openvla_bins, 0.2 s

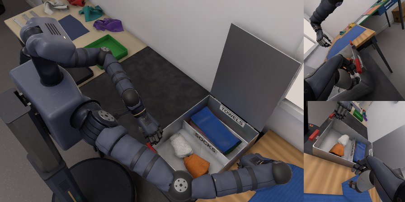R 362 282 1101, 10 64 77, -40 -68 62, 24, tips 15 27 124, 21 67 125, 4 66 125, -13 67 122, -27 69 109. L -8 179 1272, 13 71 70, -65 -47 60, 11, tips 15 -34 124, 21 -60 125, 4 -60 125, -12 -61 122, -28 -63 110. Base. Camera 2062, -1 -61 -79

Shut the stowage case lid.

128 128 128 128 128 128 64 128 128 128 128 128 128 128 128 128 128 128 128 128 128 128 127 129 128 128 128 128 30 128 128 128 128 128 128 128 128 128 128 128 128 128 128 128 128 128 128
